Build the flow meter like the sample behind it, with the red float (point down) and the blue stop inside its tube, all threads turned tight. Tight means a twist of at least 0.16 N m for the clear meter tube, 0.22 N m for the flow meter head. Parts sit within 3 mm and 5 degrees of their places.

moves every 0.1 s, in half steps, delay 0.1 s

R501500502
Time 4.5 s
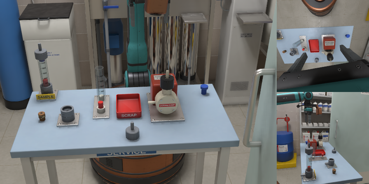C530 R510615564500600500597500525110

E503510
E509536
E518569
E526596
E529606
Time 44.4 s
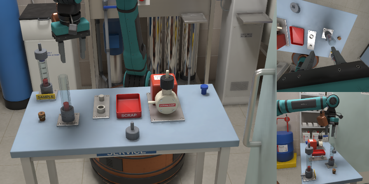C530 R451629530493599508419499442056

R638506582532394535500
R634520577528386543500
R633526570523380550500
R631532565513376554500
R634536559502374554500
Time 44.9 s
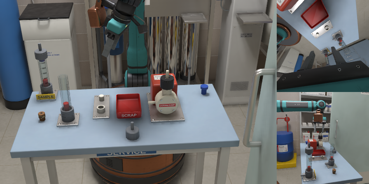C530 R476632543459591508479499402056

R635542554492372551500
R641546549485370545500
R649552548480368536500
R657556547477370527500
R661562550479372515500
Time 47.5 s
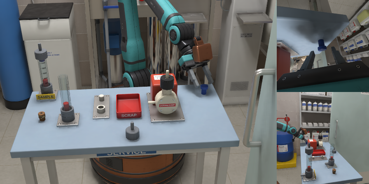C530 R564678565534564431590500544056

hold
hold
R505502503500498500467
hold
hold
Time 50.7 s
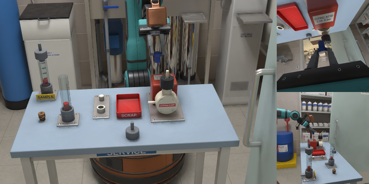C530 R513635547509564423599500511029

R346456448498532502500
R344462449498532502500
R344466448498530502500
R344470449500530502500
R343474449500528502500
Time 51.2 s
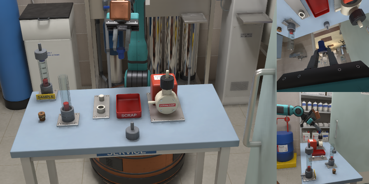C530 R478626535491563423599500488029

R343480449500528502500
R344488449498524502500
R349500451498522500500
R362512455498518500500
R389528465498516501500
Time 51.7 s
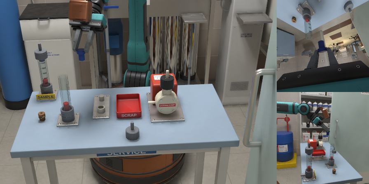C530 R447623524478563426596499472029

R422542475
R456546487501506502500
R482542496
R496528501
hold
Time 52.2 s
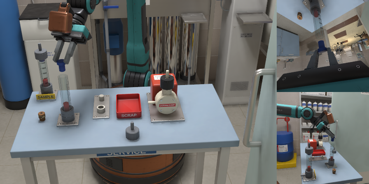C530 R436631521475563427594500467029

hold
hold
hold
R502510499
R501520496
R501530496
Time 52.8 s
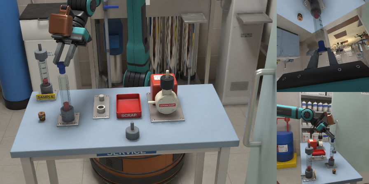C530 R436633520474563427594500467029

R502534499
R503532501
R503530503
R503524501
R501518504
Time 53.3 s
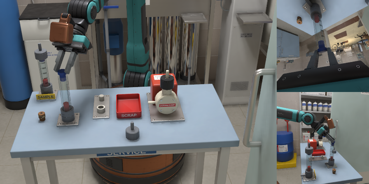C530 R436639520474563427594500467029

R501508502
hold
hold
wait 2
R503500503498500501517
hold
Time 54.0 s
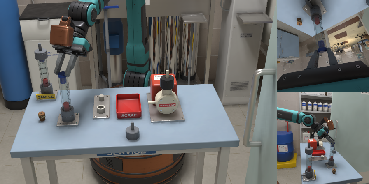C530 R436641520474563427594500467029

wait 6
R501498502
hold
hold
hold
R503482503
R507464502500498500526
R521450495500490500500
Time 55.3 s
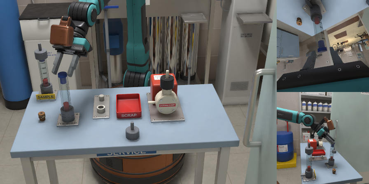C530 R436641520474563427594500467046

R545450482500478500500
R580470463500462500500
R612492448502446499500
R634520442508430500500
R645538441518418501500
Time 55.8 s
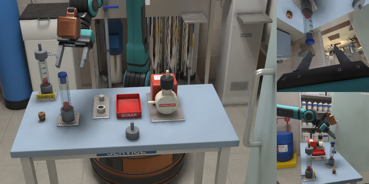C530 R447633515488564424599500485072

R645558446540410508500
R639570453561406516500
R628580462576408531500
R614588469581412542500
R601594472574420553500
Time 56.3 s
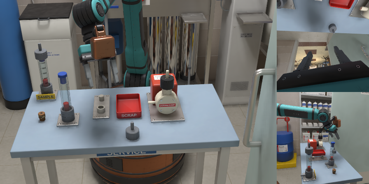C530 R478646502523587457586503550072

R588600473564428555500
R569598478546442545500
R549592485529456531500
R525572493515474516500
R512552499
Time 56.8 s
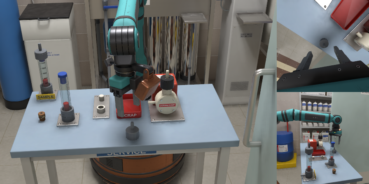C530 R492664497503600497557501582072

R504528502
R501514502
R501504502
hold
hold
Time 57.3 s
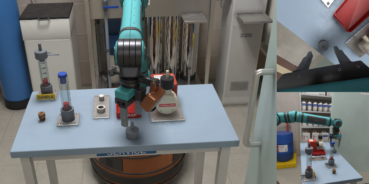C530 R494671497500600500552500585072

R502514503
R503530505
R503550505
R503560505
R502558503
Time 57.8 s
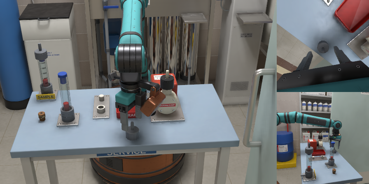C530 R494676497500600500552500585072

R502552503
R501538502
R501528502
hold
hold
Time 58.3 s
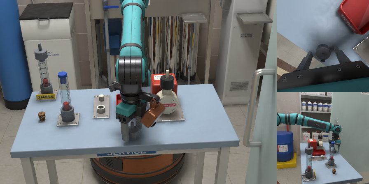C530 R494686497500600500552500585072

hold
R502500503498500501464
hold
hold
hold
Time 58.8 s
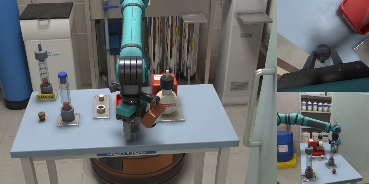C530 R494686497500600500552501585045

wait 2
R499480503500498500500
R498456504500494500500
R485418509500480500500
R470390516500464500500
R444372527500444500500
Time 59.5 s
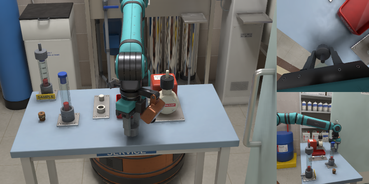C530 R493680497500600500549500587045

R422368536500428500500
R404372546500416500500
R393380549500408500500
R384390554502404502500
R376398556502402502500
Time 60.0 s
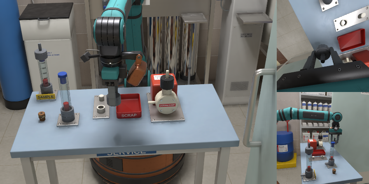C530 R475652505501600499493501600045

R371408559502404502500
R368418560499410502500
R373432559499424502500
R382448554499438502500
R405476543502456501500
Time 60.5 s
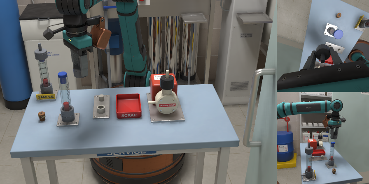C530 R451635516501600499438501579045

R433500531501470501500
R464522517
R485532510
R497526505
hold
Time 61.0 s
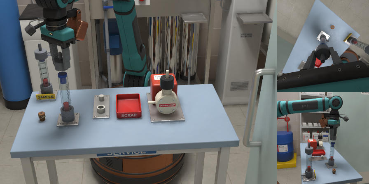C530 R437635522500600500423500564045

hold
hold
hold
R503502503
R501506502
R503510500498500501500
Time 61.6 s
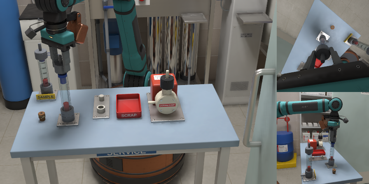C530 R437637522500600500423500564045

R503512500
R504514502
R503514503
R501514502
R501512502
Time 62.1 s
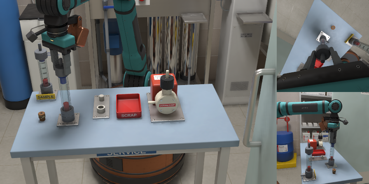C530 R437639521500600499423500564045

R501512502
R501512504
R501514504
R501514504
R503510503
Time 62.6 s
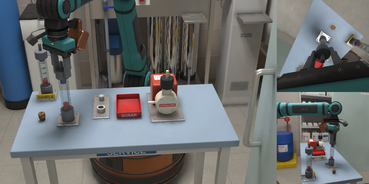C530 R437642521500600499423500564045

R503500503
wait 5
R503500503500522500500
R503500503502550499500
R503502503502586499500
R503502503501614499500
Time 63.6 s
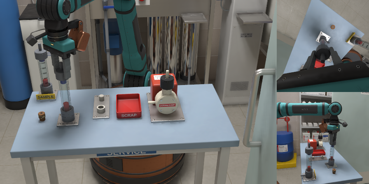C530 R437643521500600499430500571045

R503502502500630500500
R502502501500638500500
R502502501500640500500
R502502502500640498500
R502502502500640500500
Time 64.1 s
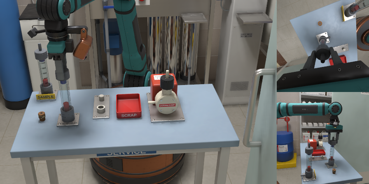C530 R437643521500600500511500599045

R503502501500640500500
R503500501499640498500
R501500502499640498500
R502500501498640499500
R502500501498640499500
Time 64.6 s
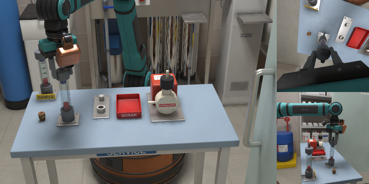C530 R437643521500600500590500543045

R502500500498640500500
R502500502498640500500
R502500502498642500500
R501500502498642501500
R501500502498640501500
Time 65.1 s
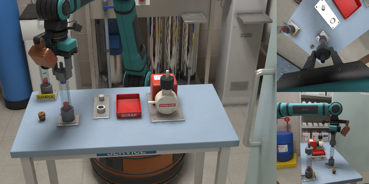C530 R437643521500600500585500447045

R501500501499640501500
R501500503499640502500
R501500503499640502500
R502500502500640502500
R502500502500640500500
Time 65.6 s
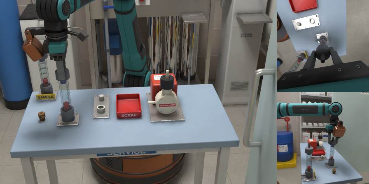C530 R437643521500600500490500401045

R502500502498640500500
R502500504498640501500
R502500503500640500500
R503500503500640500500
R503500502500626500500
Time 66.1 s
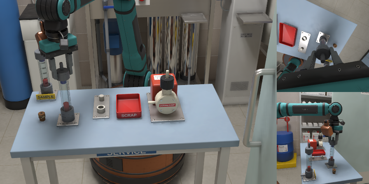C530 R437643521500600500410500456045

R501500503500600500500
R502500502500566500500
hold
hold
hold
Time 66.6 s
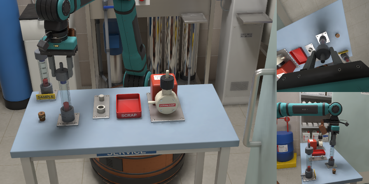C530 R437643521500600500401500512045

hold
R502500502500478500510
R502500502500450500500
R502500502500412502500
R502500504500384502500
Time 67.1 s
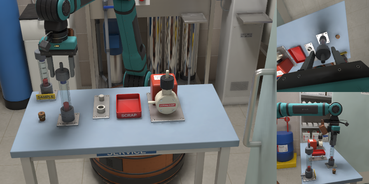C530 R437643521500600500400500496055

R502500504500366500500
R501500504500358500500
R501500503500356500500
R502500501500356500500
R502500503500356500500
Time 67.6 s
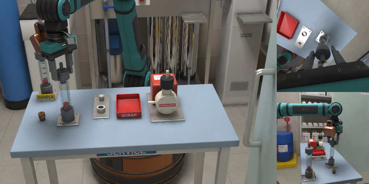C530 R437643521500600500446500416055

R502500504500356500500
R501498504498356501500
R502498502498356500500
R502500502500356500500
R501500503500356500500
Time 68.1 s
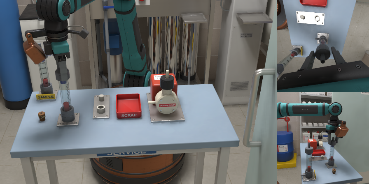C530 R437643521500600500545500411055

R501500503500356500500
R501498504500356500500
R502498503500356500500
R501500504500356500500
R502500502500356500500
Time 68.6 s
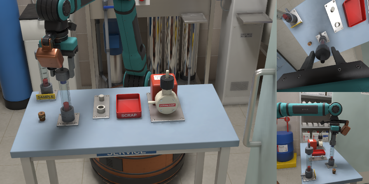C530 R437643521500600500600500494055

R502500502500356500500
R501500502500358500500
R501500503500364500500
R500500503500378500500
R503498503500408500500
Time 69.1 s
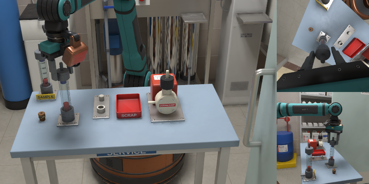C530 R437643521500600500558500582055

R502498503500442500481
hold
R501500504500502500500
R501500502500550500500
R501500502500596500500
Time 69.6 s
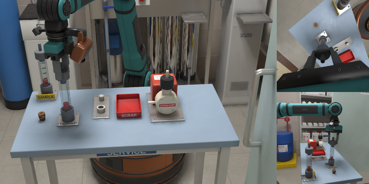C530 R437643521500600500530500595044

R501500502500630500500
R502500504500642500500
R503500503500644500500
R502500504498644499500
R503500504498644499500
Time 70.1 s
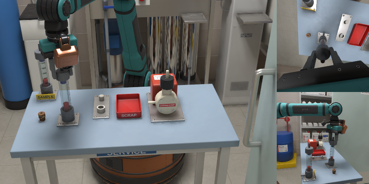C530 R437643521500600500594500534044

R501500502498644500500
R502500502498646500500
R503500504498646500500
R503500503498646501500
R502500503498644501500
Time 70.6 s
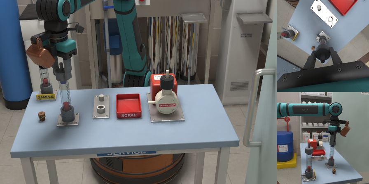C530 R437643521500600500577500436044

R503500503499644501500
R503500502499644502500
R503500503499644502500
R502500502498644502500
R502500502498646500500
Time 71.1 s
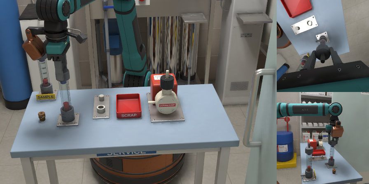C530 R437643521500600500484500401044

R502500501498646501500
R503500501498646501500
R501500502498644501500
R502500501499638502500
R502500501499614502500
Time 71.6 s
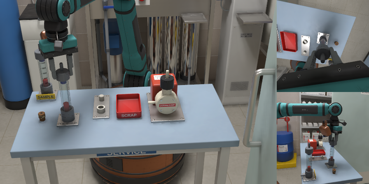C530 R437643521500600500403500474044

R502500501499584502500
R502500502500550502500
hold
hold
hold
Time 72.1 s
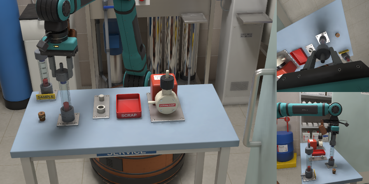C530 R437643521500600500401500513044

hold
R502498502500476502511
R502498500500448502500
R500498500500410500500
R500500502500384500500
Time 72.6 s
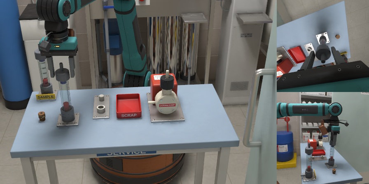C530 R437643521500600500400500496055

R500500504500366500500
R503500503500358500500
R503498504500356500500
R503500503500356500500
R502500503498356501500
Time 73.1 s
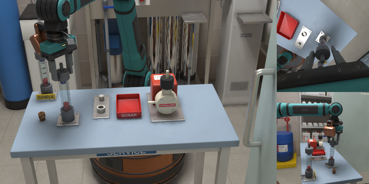C530 R437643521500600500446500416055

R502500504498356501500
R501498504500356500500
R500498502500356500500
R502500502500356500500
R501500503500356500500
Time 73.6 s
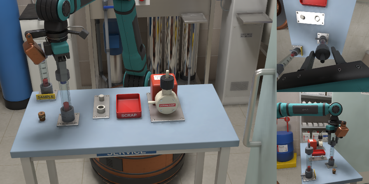C530 R437643521500600500554500416055

R502500504500356500500
R500498503500356500500
R501500502500356500500
R501500502500356500500
R503500504500356500500
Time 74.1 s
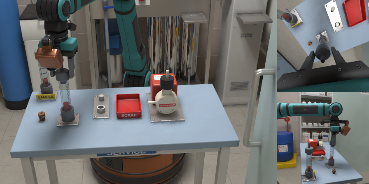C530 R437643521500600500600500494055

R502498504500356500500
R501498502500358500500
R501500503500364500500
R502500501500378500500
R503500503500408500500
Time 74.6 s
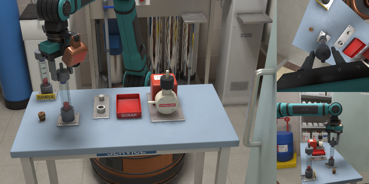C530 R437643521499600500558500582055

R502498503500442500481
hold
R501500504500502500500
R501500502500550500500
R501500502500596500500
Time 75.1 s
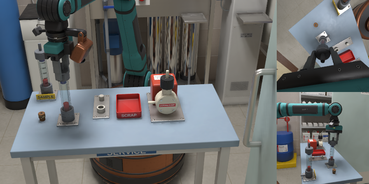C530 R437643521499600500530500595045

R501500502500630500500
R501500502499642498500
R501500502499644498500
R502500501498644499500
R501500503498644499500
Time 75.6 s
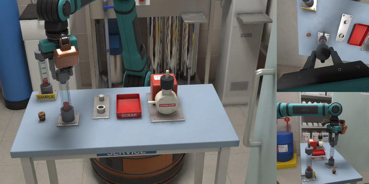C530 R437643521500600500597500524045

R501500502498646500500
R502500502498646500500
R502500502498646500500
R503500501498644501500
R501500502498644501500
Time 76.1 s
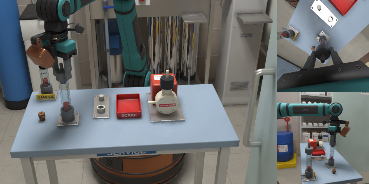C530 R437643521500600501570500428045

R501500501499644501500
R502500501497644501500
R502500501497644501500
R502500502498644502500
R502500502498646502500
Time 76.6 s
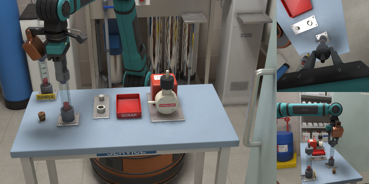C530 R437644521500600501484501401045

R502500501498646501500
R503500501498646501500
R503500500498644501500
R502500501499638502500
R502500501499614502500
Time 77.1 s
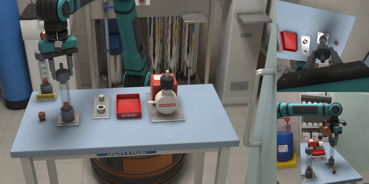C530 R437644521500600500407501465045

R502500501499586502500
R502498500500550502500
hold
hold
hold
